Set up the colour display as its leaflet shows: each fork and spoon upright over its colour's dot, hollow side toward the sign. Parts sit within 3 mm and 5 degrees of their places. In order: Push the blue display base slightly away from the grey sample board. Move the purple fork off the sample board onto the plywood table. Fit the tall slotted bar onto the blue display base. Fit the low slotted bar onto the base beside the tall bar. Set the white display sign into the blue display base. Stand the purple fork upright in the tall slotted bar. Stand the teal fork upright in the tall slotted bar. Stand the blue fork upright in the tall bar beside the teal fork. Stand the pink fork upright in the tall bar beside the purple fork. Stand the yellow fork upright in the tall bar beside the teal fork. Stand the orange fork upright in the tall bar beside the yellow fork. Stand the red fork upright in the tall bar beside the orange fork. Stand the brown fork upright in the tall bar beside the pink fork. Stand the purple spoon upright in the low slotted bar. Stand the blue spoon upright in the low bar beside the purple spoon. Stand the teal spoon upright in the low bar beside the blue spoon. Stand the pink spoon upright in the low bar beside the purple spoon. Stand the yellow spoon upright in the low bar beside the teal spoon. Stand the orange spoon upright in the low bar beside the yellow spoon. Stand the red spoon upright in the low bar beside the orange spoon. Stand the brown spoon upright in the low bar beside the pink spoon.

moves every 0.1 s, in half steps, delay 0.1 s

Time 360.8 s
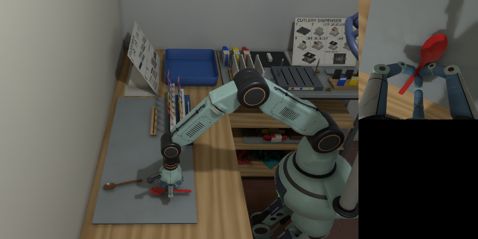C541 R494775459501600495498505600007t500486632i508506631m491506631e557654470

R500496500
R500482503500498503500
R502466510502498504500
R503462532507496510500
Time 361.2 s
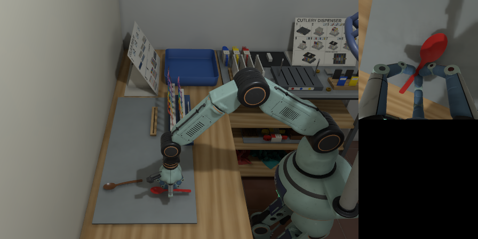C541 R494773460500600495497505600007t500485632i508505631m491506631e558653470

R505468556515494519500
R509470587518492533500
R514468611517490546500
R521468618507498554500
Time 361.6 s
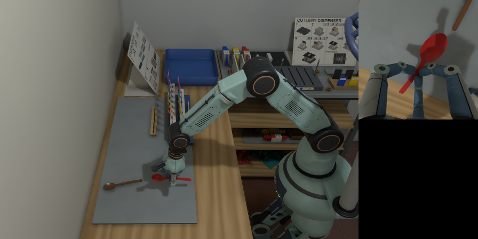C541 R495766472485599504493495600007t500485632i508505631m491506631e566643474

R527466618498508555500
R529462615489512556500t500506497m500496499
R529460612486512558500
R532454612488508560500
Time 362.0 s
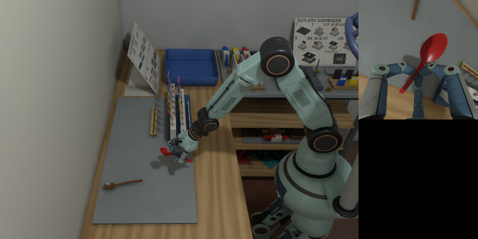C541 R499760494452587506498492600007t500485632i508505631m491506631e578632485

R535452609492500558500
R533450605494492560500
R528448602495486561500
R517452598498486561500
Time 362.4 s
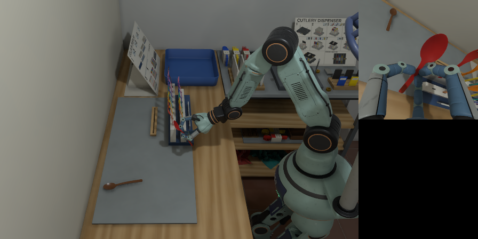C541 R506747520416555500501502600008t500485632i508505631m491506631e584632501

R509460593501490558500
R497482571503494544500
R487502549504496531500
R478518523503498517500
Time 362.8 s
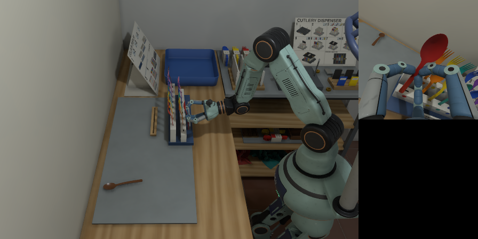C541 R508738538402519492492501600008t500485632i508505631m491506631e582643522

R476526508
R483520501
hold
hold
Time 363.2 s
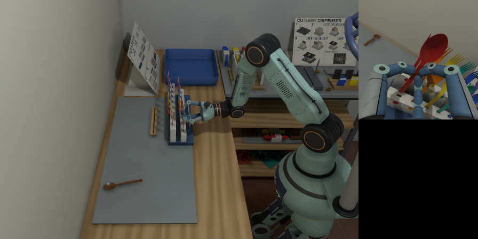C541 R504742541401511491491499600008t500485632i508505631m490506631e578651527

hold
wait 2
R504504501
R506506503
R506508503
